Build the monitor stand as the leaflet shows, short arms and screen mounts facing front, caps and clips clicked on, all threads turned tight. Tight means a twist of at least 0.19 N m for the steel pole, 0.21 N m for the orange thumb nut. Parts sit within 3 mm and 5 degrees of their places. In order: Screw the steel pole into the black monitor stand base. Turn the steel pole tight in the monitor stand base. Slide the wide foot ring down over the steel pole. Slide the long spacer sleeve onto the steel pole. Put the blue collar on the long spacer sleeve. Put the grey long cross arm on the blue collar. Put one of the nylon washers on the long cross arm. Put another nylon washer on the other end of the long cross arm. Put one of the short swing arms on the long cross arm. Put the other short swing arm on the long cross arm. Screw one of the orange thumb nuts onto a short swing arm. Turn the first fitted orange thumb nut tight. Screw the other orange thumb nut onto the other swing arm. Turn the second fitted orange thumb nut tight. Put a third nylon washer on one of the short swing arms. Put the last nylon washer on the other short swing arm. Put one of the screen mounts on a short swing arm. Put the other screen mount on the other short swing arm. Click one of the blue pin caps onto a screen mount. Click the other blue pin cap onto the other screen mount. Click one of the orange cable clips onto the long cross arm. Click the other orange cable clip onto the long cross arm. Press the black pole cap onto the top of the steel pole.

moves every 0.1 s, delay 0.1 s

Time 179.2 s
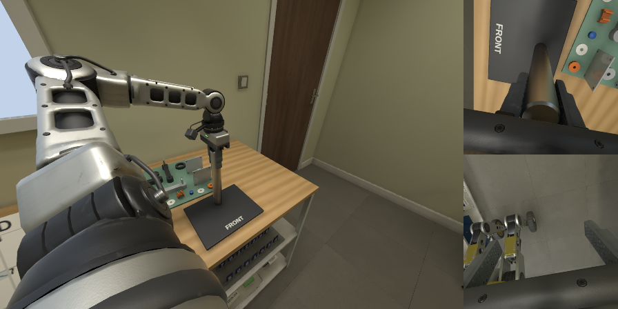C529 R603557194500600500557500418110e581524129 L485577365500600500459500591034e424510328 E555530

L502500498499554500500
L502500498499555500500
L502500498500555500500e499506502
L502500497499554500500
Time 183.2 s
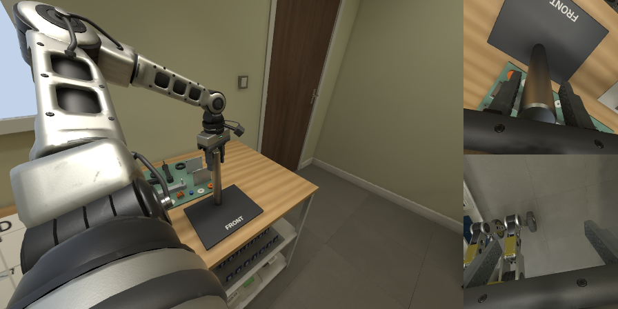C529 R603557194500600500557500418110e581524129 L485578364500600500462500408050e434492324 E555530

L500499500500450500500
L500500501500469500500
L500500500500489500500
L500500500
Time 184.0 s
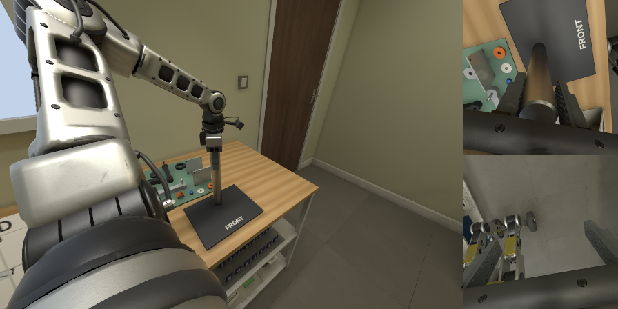C529 R603557194500600500557500418110e581524128 L485578365500600500503500400034e438488322 E555530

L500500498500553500493
L500500499500555500500
L500500499500556500500e488517505
L500500499500555500504
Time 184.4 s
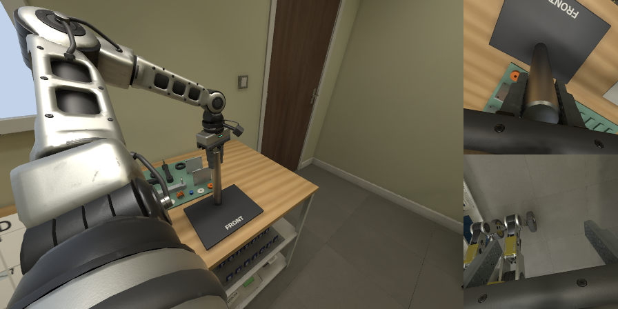C529 R603557194500600500557500418110e581524129 L485577365500600500423500436034e431497325 E555530

L500500499500554500500
L501500499500554500500
L501500499500554500500e494514504
L501500499500555500500
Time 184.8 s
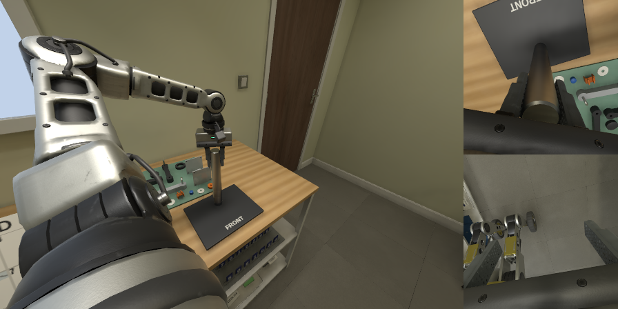C529 R603557194500600500557500418110e581524129 L485577365500600500401500513034e427504327 E555530

L501500499500555500500
L501500499500554500500
L502500499500554500500e497510503
L502500499500555500500
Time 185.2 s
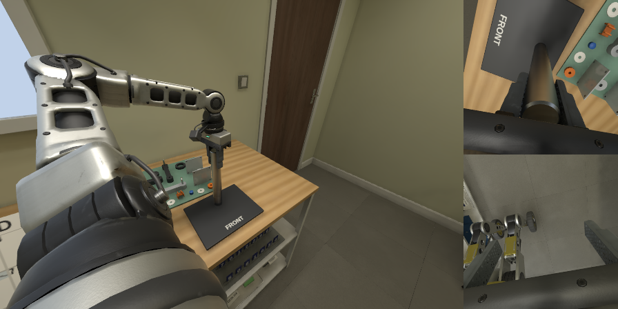C529 R603557194500600500557500418110e581524129 L484577365500600500434500575034e424508328 E555530

L502501499500555500500
L502501498500554500500
L502501498500554500500
L502501498500555500500
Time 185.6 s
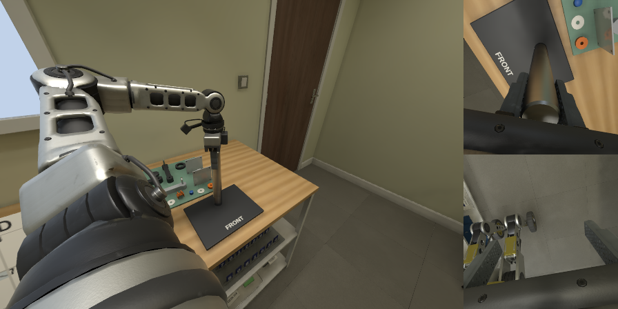C529 R603557194500600500557500418110e581524129 L484578365500600500521500598034e423514329 E555530

L502501498500555500500
L502501498500555500500
L502501497500555500500
L502501497500555500500
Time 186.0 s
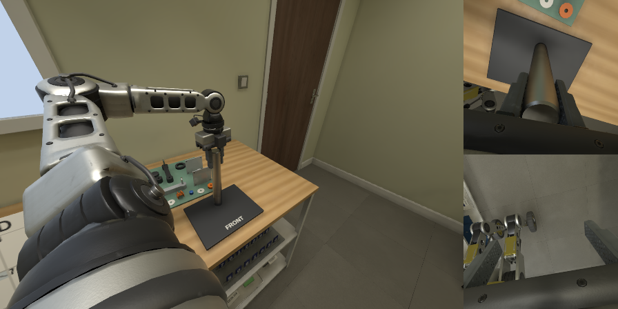C529 R603557194500600500557500418110e581524129 L484578366500600500587500550034e422517329 E555530

L502501497500554500500
L502501497500554500500
L501501497500555500500
L501501497500551500500
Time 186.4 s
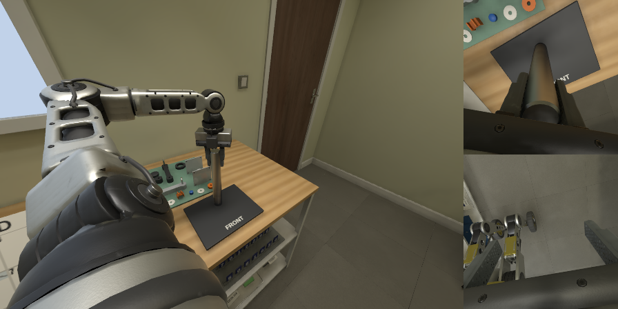C529 R603557194500600500557500418110e581524129 L485578366500600500598500480034e422519330 E555530

L501501497500532500500
hold
hold
hold
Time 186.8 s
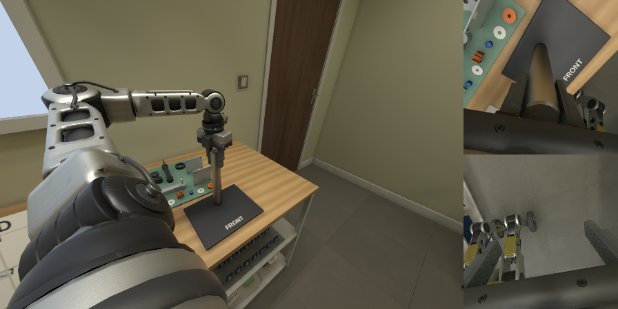C529 R603557194500600500557500418110e581524129 L485578366500600500583500445034e422520330 E555530

L501501496500477500516e501494499
L501501495500454500500
L501500497500445501500
L500500500500445501500
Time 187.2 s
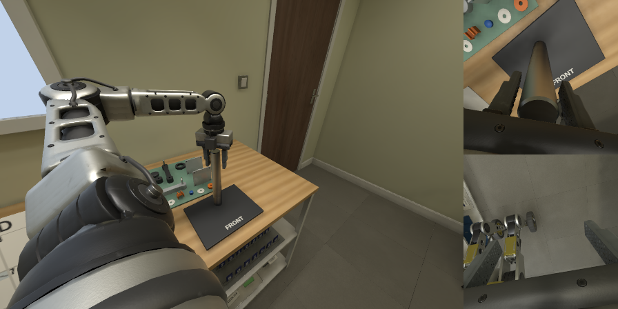C529 R603557194500600500557500418110e581524129 L485578364500600500599500486050e422519330 E555530

L500501500500446500500
L500499500501446500500
L500499500501445500500
L500500500500445500500
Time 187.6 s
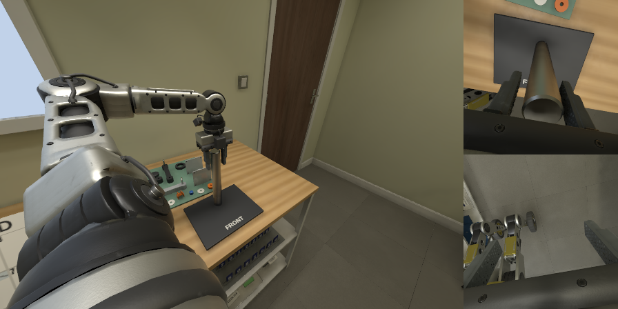C529 R603557194500600500557500418110e581524129 L485578364500600500570500571050e422516329 E555530

L500500500500446500500e502491498
L500500500500446500500
L500500500500446500500
L500500500500445500500
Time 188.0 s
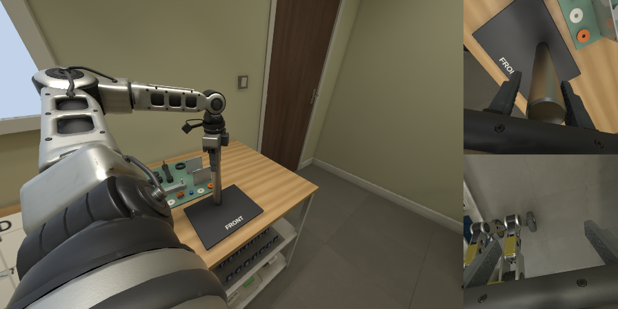C529 R603557194500600500557500418110e581524129 L485578364500600500506500600050e423513329 E555530

L500500500500445500500
L500500500500446500500
L500500500500446500500e505487497
L500500500500446500500
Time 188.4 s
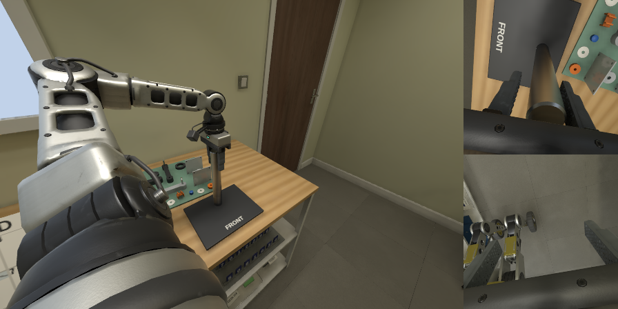C529 R603557194500600500557500418110e581524129 L485578364500600500423500564050e425508328 E555530

L500500500500446500500
L500500500500446500500
L500500500500445500500
L500500500500445500500e509483496
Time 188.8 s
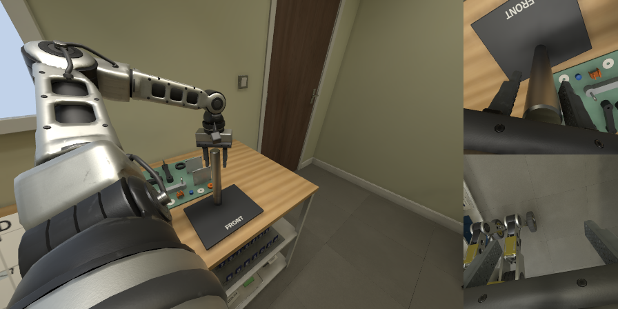C529 R603557194500600500557500418110e581524129 L485578364500600500401500486050e427503327 E555530

L500500500500446500500
L500500500501446500500
L500500500500446500500
L500500500500446500500e514482495
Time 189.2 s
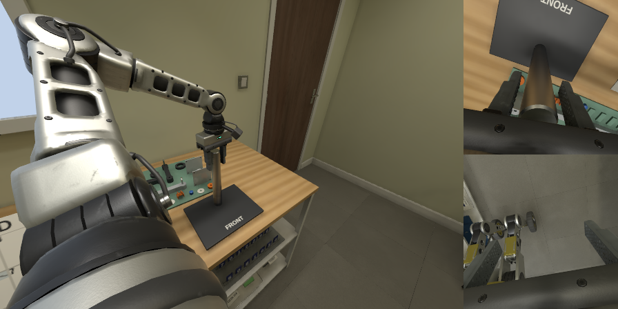C529 R603557194500600500557500418110e581524129 L485578364500600500443500418050e432495325 E555530

L500500500500446500500
L500499500500449500500
L500499500500468500500
hold
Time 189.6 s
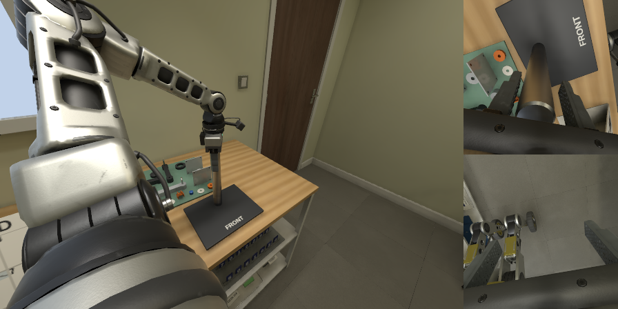C529 R603557194500600500557500418110e581524129 L485578364500600500506500400050e437490323 E555530

hold
hold
L499501501500523500480
L499501502500546500500e487515505
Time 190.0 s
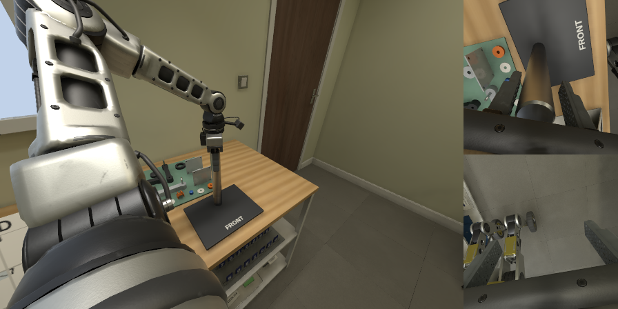C529 R603557194500600500557500418110e581524129 L485578364500600500505500400050e437489323 E555530

L499500502500554500500
L500500501500555500500
L500500500500555500500
L500500500500554500500e491514504
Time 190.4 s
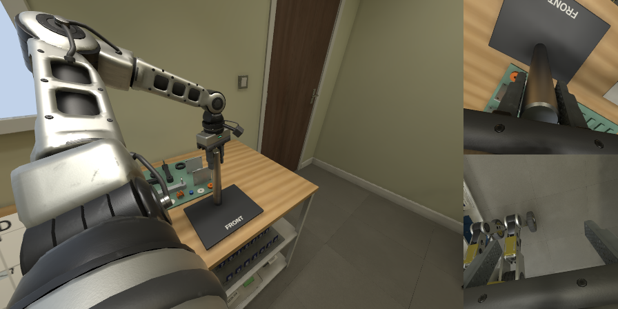C529 R603557194500600500557500418110e581524129 L485578365500600500430500428034e431496325 E555530

L500500500500554500494
L500500500500554500500
L500500500500554500493
L501500500500555500504
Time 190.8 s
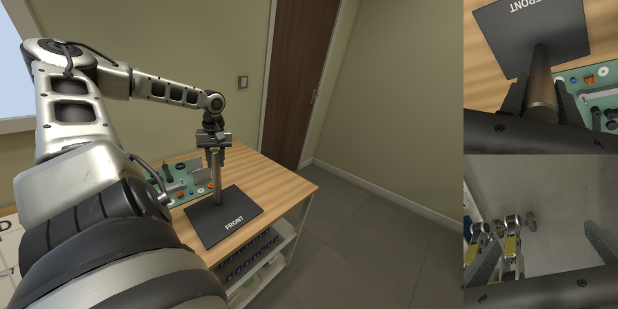C529 R603557194500600500557500418110e581524129 L485578365500600500401500513034e426505327 E555530

L501500500500555500500e496511503
L501500500500555500500
L502500500500555500500
L502500500500554500500
